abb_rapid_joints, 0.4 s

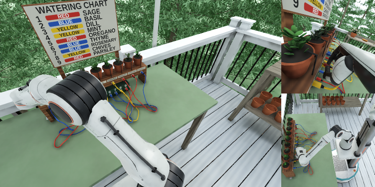R joints -30 35 86 -81 95 116, 693 125 129, 33 -20 -92, 0 -98 21, 0, tips 25 51 155, 26 78 157, 9 64 89, -15 61 79, -31 60 72. Torso joints 471. Base. Head -33 44. Camera 10 113 721, 61 -39 -69, -54 -84 0
MoveAbsJ [-29.9,34.6,85.8,-81.0,94.6,116.1], vmax, fine, tool0;
g_MoveTo 0.0;
Set_thumb [25.5,51.4,154.6];
Set_index [26.0,78.5,156.6];
Set_middle [9.3,63.9,88.7];
Set_ring [-14.8,61.3,78.7];
Set_little [-31.4,59.6,71.6];
Set_torso [470.6];
Set_base [0.0,0.0,0.0];
Set_head [-32.7,43.9];

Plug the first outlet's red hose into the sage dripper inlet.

MoveAbsJ [-29.7,35.3,84.6,-81.1,94.7,115.7], vmax, fine, tool0;
g_MoveTo 0.6;
Set_thumb [29.5,74.6,141.5];
Set_index [30.4,58.6,143.7];
Set_middle [9.3,64.4,88.2];
Set_ring [-14.2,61.5,77.9];
Set_little [-31.4,60.3,71.7];
Set_base [0.2,-0.1,0.0];
